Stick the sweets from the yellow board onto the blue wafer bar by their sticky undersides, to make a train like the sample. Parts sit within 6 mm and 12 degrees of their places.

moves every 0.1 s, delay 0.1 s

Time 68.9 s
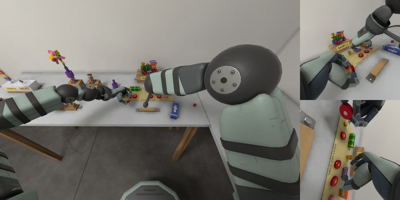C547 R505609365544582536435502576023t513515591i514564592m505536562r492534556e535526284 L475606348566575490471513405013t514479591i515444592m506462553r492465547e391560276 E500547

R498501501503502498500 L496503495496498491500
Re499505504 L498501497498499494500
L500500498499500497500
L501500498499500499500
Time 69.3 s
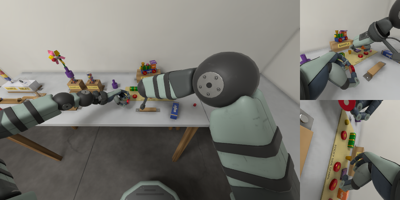C547 R503610366548579539437500578023t513515591i514564592m505536562r492534556e532529286 L473608346576564487475511404013t514479591i515444592m506462553r492465547e387565273 E500547

hold
hold
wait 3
L502499499
hold
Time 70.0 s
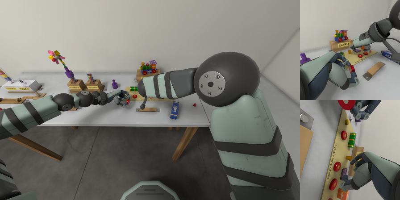C547 R503610366548579539437500578023t513515591i514564592m505536562r492534556e532529286 L473608346577563487475510404013t514479591i515444592m506462553r492465547e387566273 E500547

hold
hold
R500507497e502506506
R500514495e505511511
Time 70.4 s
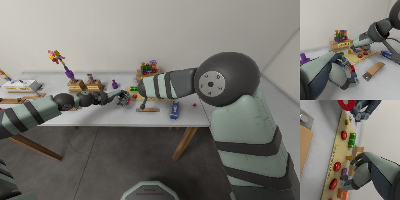C547 R503610366548579539437500578023t513515591i514564592m505536562r492534556e532529286 L473608346577563487475510404013t514479591i515444592m506462553r492465547e387566273 E500547

R501515495
R501511496
R500508497
R500506498e503507507
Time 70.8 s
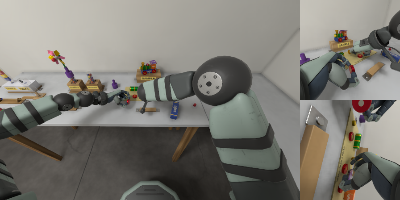C547 R503616365548579539437500578023t513515591i514564592m505536562r492534556e533532289 L473608346577563487475510404013t514479591i515444592m506462553r492465547e387566273 E500547

R501505499e506508508 Le500504501
R501505499e505507507
hold
hold
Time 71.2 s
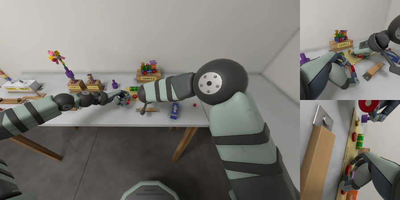C547 R503618365548579539437500578023t513514591i513564592m505536562r492534556e535535291 L473608346577563487475510404013t514479591i515444592m506462553r492465547e387567273 E500547

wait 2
Rt501503500i500496500
Rt501505500i500495500
Ri501495500
Ri501495500
Ri501495500
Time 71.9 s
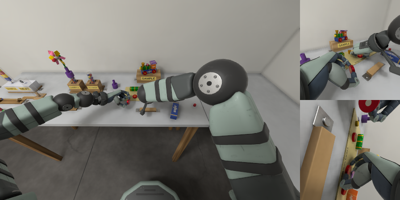C547 R503618365548579539437500578018t513518590i514561592m505536562r492534556e535535292 L473608346577563487475510404013t514479591i515444592m506462553r492465547e387567273 E500547

Rt501502500i501495500
Rt500497500i500495500
Rt500499500i500499500
Rt501503499i501497499r500500499
Rt501508498i501494497m500500498r500500497
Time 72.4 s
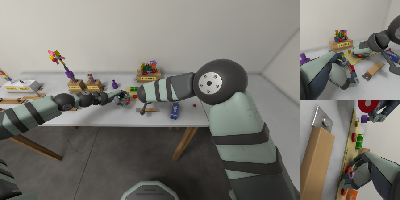C547 R503618365548579539437500578016t513518591i514556591m505536562r492534556e535535291 L473608346577563487475510404013t514479591i515444592m506462553r492465547e387567273 E500547

Rt501509497i501492496m500500497
Ri501492497
Rt501509498i502491497m500500497r500500498
R501500499r500500498
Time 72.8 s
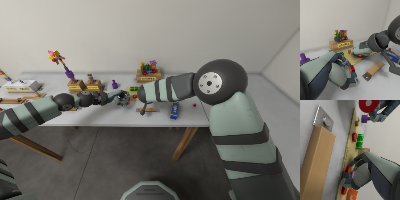C547 R503618365548579539437500578013t514521590i514556591m505536559r492534553e535535292 L473608346577563487475510404013t514479591i515444592m506462553r492465547e387567273 E500547

R501498499m500500497r500500498
R501496499
R501490499t501506497i501492496m500500497r500500498
R502481498i500493497
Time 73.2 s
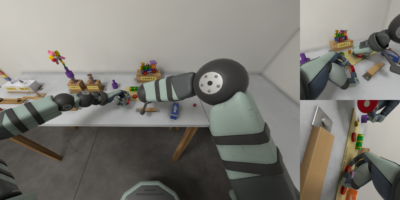C547 R503618365548579539437500578013t514521591i515555592m506536556r492534551e535535291 L473608346577563487475510404013t514479591i515444592m506462553r492465547e387567273 E500547

R505475496500501503500t500505498i500494497m500500498r500501498
R510472494499503509500t499502498i500495498m500501499r500501498
R516472493498506514500
R521472491497507517500i501495498r500501499
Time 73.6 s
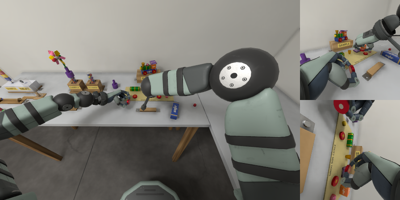C547 R505607363542583537440496580013t515521591i514556592m506537554r492535548e541529288 L473608346577563487475510404013t514479591i515444592m506462553r492465547e387567273 E500547

R521477490497507518500r500501500 L508498499
R518484490497507518500 L520495499t499497498m500500501r500500501
R516490492497507517500 L534494499
R516493492497507517500 L546495499
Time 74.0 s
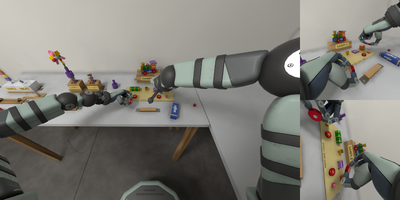C547 R512599360523593529451485586013t514521591i515556592m505537553r492536548e557523284 L478607346577563487475510404013t514478591i515444592m506462554r492465548e388566275 E500547

R518494492497507518500 L552498499
R519495491497507518500e539508495 L554500499
R519496491497508517500e538510495 L554501499
R518497490497507517500e536510493 L553502499
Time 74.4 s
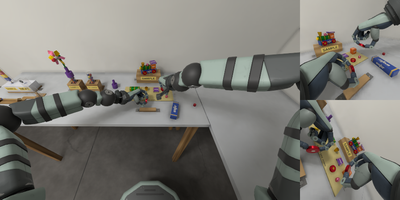C547 R519597356501597524465478591013t514521591i515556592m505537553r492536548e573523282 L500606346577563486475510404012t514478590i515443592m506462554r492465548e399563286 E500547

R518498490497507517500e536511492 L551503499
R519499491497507518500e536514491 L548505499
R519500491497507518500e535516490 L540506499
R519502490498507517500e534518489 L530507499
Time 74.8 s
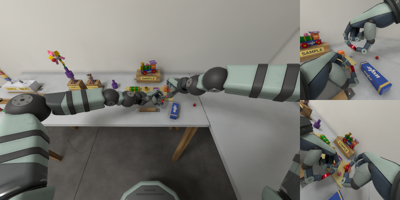C547 R526597352478595520482476595013t514521591i515556592m505537553r492536548e588528278 L521608346577563486475510404012t514478590i515443592m506462554r492465548e414563297 E500547

R517503490498507517500e532520488 L519505499501499500500
R516503491497507517500e530522488 L511502499
R516505491497507517500 L505501499
R516506491497507517500
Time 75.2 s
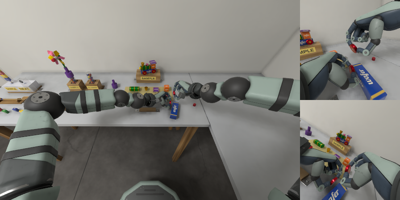C547 R532598349457588520498477597013t514521591i515556592m505537553r492536548e602536272 L529610346577563487475511404012t514478590i515443592m506462554r492465548e422564301 E500547

R516509491497507517500
R517512490497507517500
R517517489497507517500
R517522490498507516500
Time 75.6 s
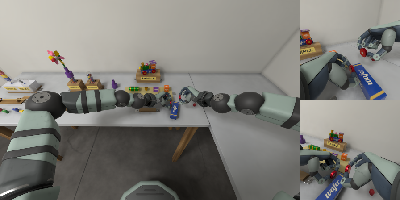C547 R539602345438575522514483598013t514521591i515556592m505537553r492536548e614547266 L529610346577563487475511404012t514478590i515443592m506462554r492465548e423565301 E500547

R513521492498505513500
R509517494499504509500
R505510496499503506500
R503506497
